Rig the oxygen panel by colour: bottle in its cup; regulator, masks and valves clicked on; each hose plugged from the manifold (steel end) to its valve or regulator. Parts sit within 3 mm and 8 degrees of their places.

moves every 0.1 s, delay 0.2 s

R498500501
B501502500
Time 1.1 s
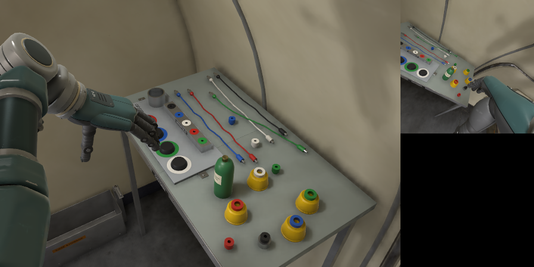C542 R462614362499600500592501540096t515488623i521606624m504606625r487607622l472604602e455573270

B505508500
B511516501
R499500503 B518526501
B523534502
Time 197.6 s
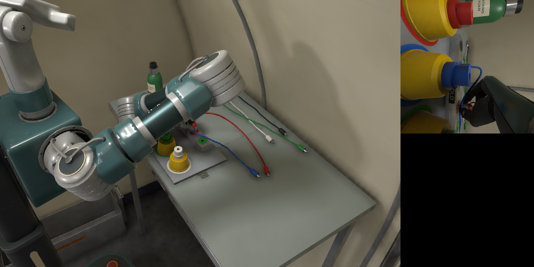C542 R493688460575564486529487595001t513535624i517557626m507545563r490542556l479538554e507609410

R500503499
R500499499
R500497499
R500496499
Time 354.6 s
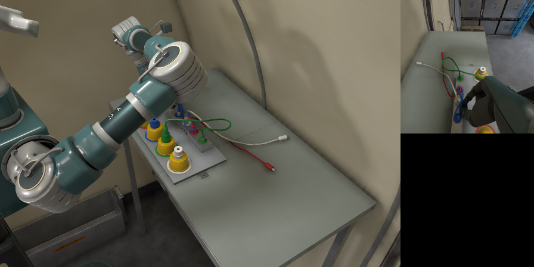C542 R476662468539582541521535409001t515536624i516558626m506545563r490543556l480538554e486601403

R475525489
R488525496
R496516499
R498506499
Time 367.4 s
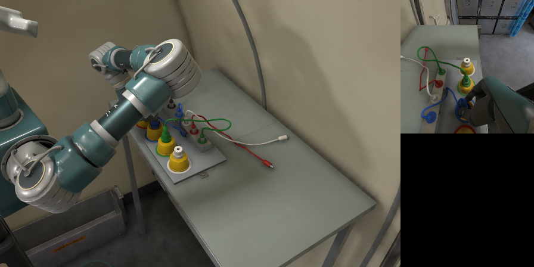C542 R463676462540582540522534408002t515535624i516559626m506545563r490543556l478537554e483603409

hold
hold
R498501500
hold
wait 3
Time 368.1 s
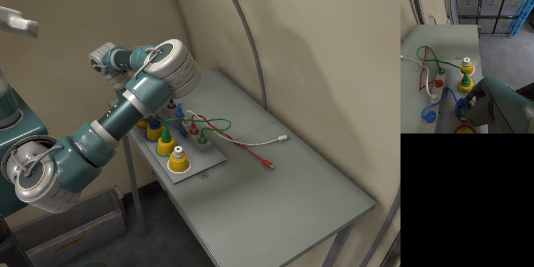C542 R463677462540582540522534408002t515535624i516559626m506545563r490543556l478537554e483603409

hold
R499500500
hold
R499501499499500500500
R499502499
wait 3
R498500501
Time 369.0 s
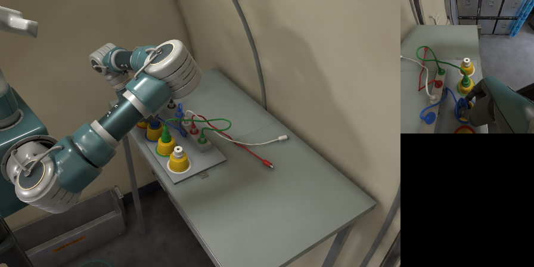C542 R463677461540583539522533408002t516535624i516559626m506545563r490543556l478537554e483603409

hold
hold
hold
R499500501500501499500
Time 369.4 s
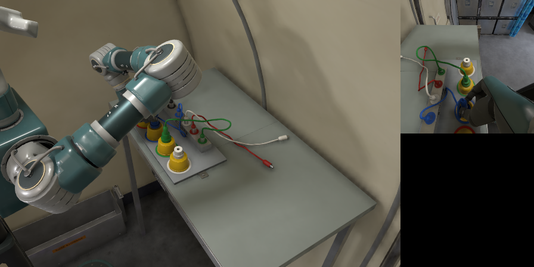C542 R463677461540583539522533408002t516535624i516559626m506545563r490543556l478537554e483603409

R500500500
hold
R500500499
hold
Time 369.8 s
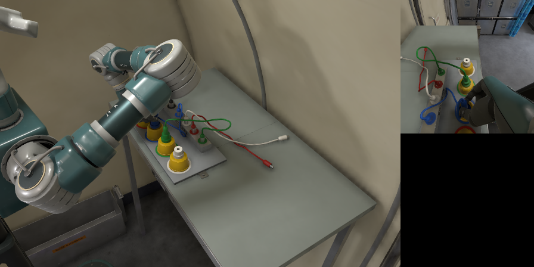C542 R463677462541582539521533408002t515535624i516559626m506545563r490543556l478537554e482603409

R499500500
hold
hold
hold
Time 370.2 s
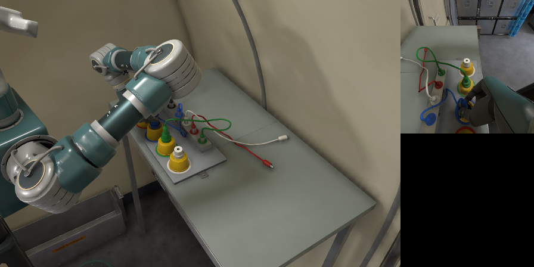C542 R463677461541582539521533408002t516535624i516559626m506545563r490543556l478537554e483603409

hold
R499501502500499500500
R500501503500499501500
R499501501
R497501500
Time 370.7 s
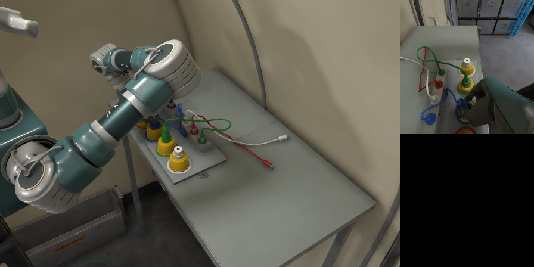C542 R463677462541583539522533408002t516536624i516559626m506545563r490543556l478537554e483603409

R496501498
hold
R499501499
R500501500
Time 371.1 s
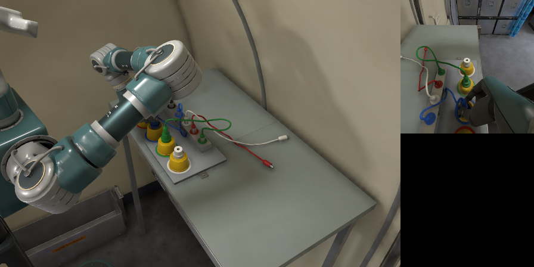C542 R463677461540583539522533408002t516535624i516559626m506545563r490543556l478537554e483603409

R500501501
hold
R499501500
hold
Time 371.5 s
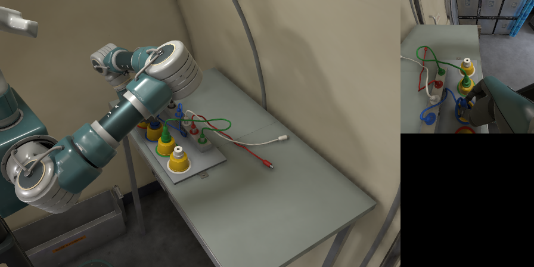C542 R463677461540583539522533408002t516535624i516559626m506545563r490543556l478537554e483603408

hold
hold
hold
hold
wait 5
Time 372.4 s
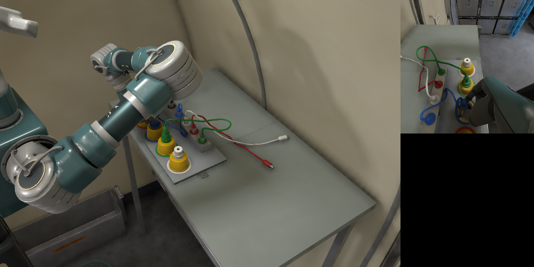C542 R464677461540583539522533408002t516535624i516559626m506545563r490543556l478537554e483603408

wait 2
R499501500500500499500
R497500501496500494500
R495500503492500488500
R494500504490500484500
R494501504490500484500e476507529
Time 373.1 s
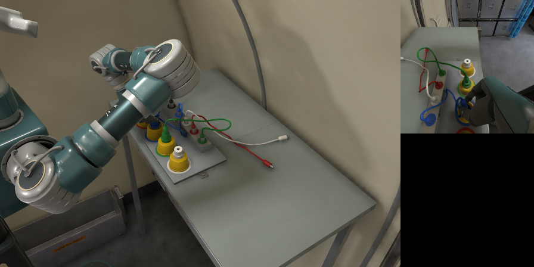C542 R463677461544582537523529407002t516535624i516559626m506545563r490543556l478537554e482603410

R495501503490500484500e481516528
R495501503489500484500e482519527
R495502503489500484500e474509525
R495502503490500485500e466499523
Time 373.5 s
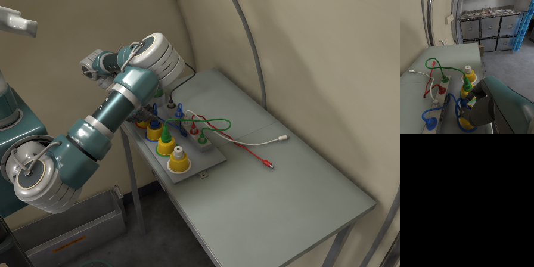C542 R462677462561576525528510404002t516535624i516559626m506545563r490543556l478537554e473605421

R496501502494500489500e473495515
hold
hold
hold
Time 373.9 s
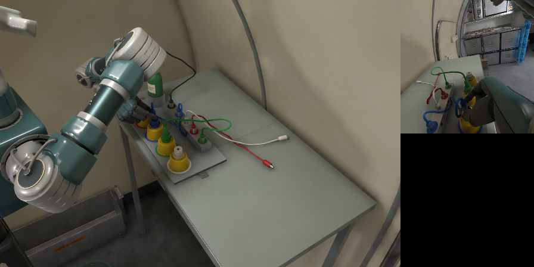C542 R461677463573567517528493404002t516535624i516559626m506545563r490543556l478537554e463606429

hold
hold
R500502499
R500503499
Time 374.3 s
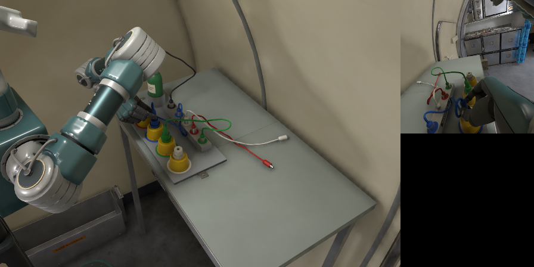C542 R461677463573567517528494404002t516535624i516559626m506545563r490543556l478537554e462606430

R499504499
R499506500
R499507500
R499508501
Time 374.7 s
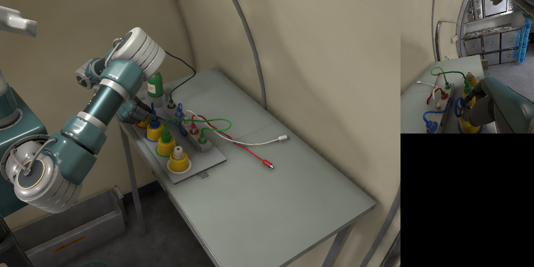C542 R461678463573566517528494404002t517535624i516559626m506545563r490543556l478537554e462607430

R500507500
R501506500
hold
R499505500
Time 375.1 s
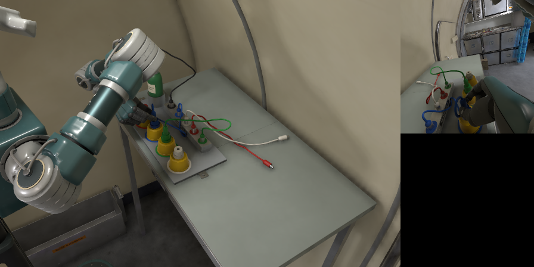C542 R461679463573566517528494404001t518536624i516559626m506545563r490543556l478537554e462607430

R499502500
R500499500
R500497500
R500497500
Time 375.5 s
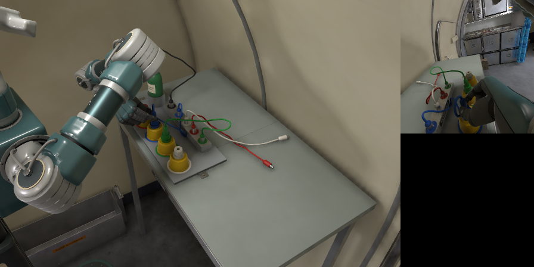C542 R461679463573566517528494404001t518536624i516559626m506545563r490543556l478537554e462607430

R500497500
hold
hold
hold
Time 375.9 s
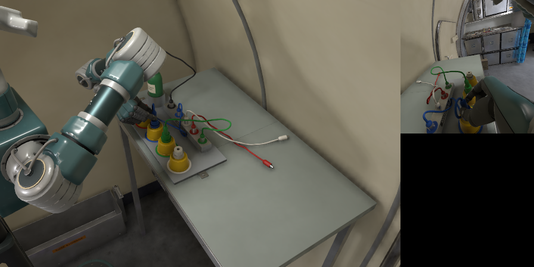C542 R462678463573567517528494404002t516535624i516559626m506545563r490543556l478537554e462607430

R499500499t501507498i501492498
Rt501500500i500499500
Rt500499500i500501500
R499499499499500501500t500499500i500501500
R500496500498500507500t500498500i500502500
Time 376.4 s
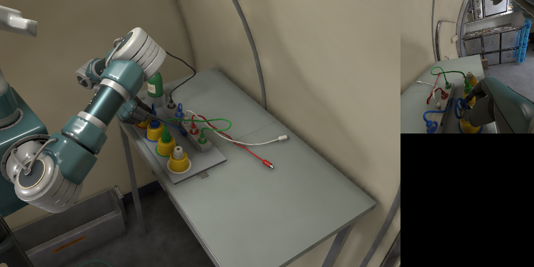C542 R462678463573566517528494404003t516534624i516560626m506545563r490543556l478537554e462607430

R501493500497500513500t500498500i500503500
R503491500497500516500t500495500i499506499m500498503r500498503l500500501e522500485
R503492500497500516500t500497500i499504499m500499503r500499503l501500502e522502485
R503492500496500516500m500499507r500498507l501501504
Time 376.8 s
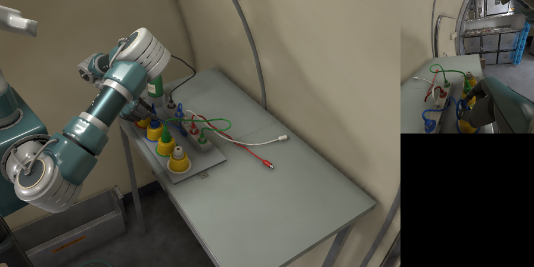C542 R462677463564575515529494404007t515532624i516562626m506545563r490543556l478537554e465606427

R502492500496500517500i500499500r500500504
R502491500496501517500i500499500r500499503
R503492500496501517500m500500502r500500502e512497487
R503493500496501516500m500500502l500501501e506491489
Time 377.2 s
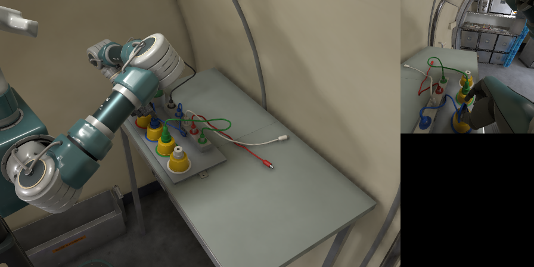C542 R462674463545589511530497405010t515529624i515566626m507544570r490541562l479538558e473606421

R502494500496501516500m500500502r500500502e503489490
R502496501496501516500m500500502r500500502e503492492
R502498501496501516500t500499500m500500502e503494493
R501499500498501510500m500500502r500499501
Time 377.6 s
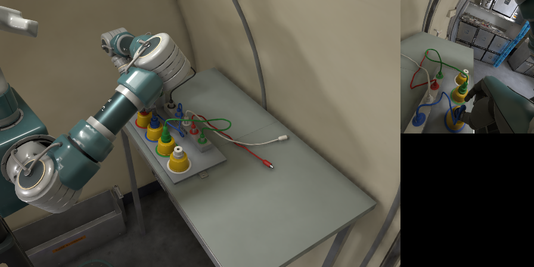C542 R463672463523597506529499404010t515529624i515565626m507543572r490541564l479539559e476603417

R500500500499500504500r500499501
hold
hold
hold
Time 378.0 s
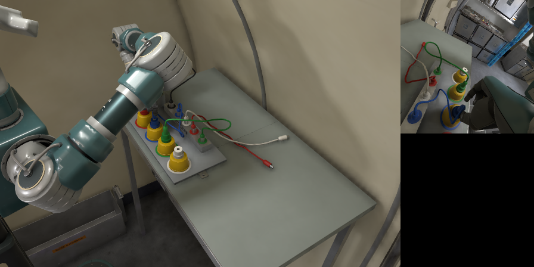C542 R463671463511599503528500404011t515528624i515565626m507543574r490540566l479539559e477602415

hold
Rt500503500i500497500e497497501
R499500501t500505500i500495500
Ri500494500e495496502
Rt500505500i501494500
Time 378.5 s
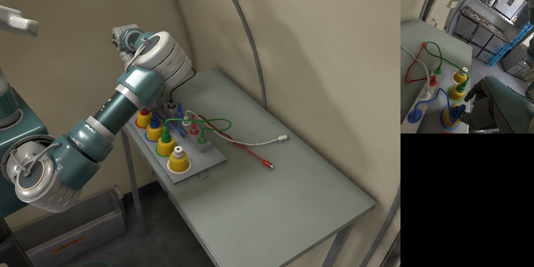C542 R463672463511599503528500404009t515529624i515564626m507543574r490540566l479539559e477602415

Rt500505500i501494500
R499500500t500505500i501494500e496496501
R499501499t500505500i500498500e496496501
R497502499t501506500
